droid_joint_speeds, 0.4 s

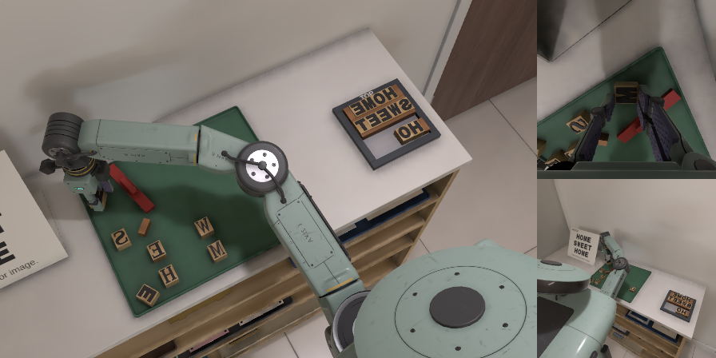R joints 11 108 -95 61 -71 95 1, 822 223 44, -1 0 -100, 76 -65 -1, 35. Torso joints 569. Base. Camera 147 267 1226, 36 -27 -89, -61 -79 -1

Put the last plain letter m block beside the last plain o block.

[0.10, 0.09, 0.05, 0.06, 0.06, 0.06, 0.14, 1.00, 0.000, 0.000, 0.000, 0.000]
